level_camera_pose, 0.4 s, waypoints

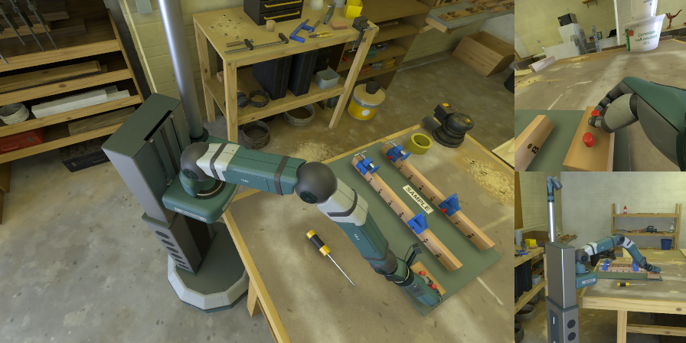R 604 847 173, 75 60 27, 33 0 -94, 4, tips 16 33 125, 16 59 125, 6 44 67. Base. Camera 915, 4 81 58, 100 -5 0
R651712293575560527533500406004t500500500i500500500m500500500 B500500500

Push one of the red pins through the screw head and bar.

R651700294575561527534500406000t500506498i501495498
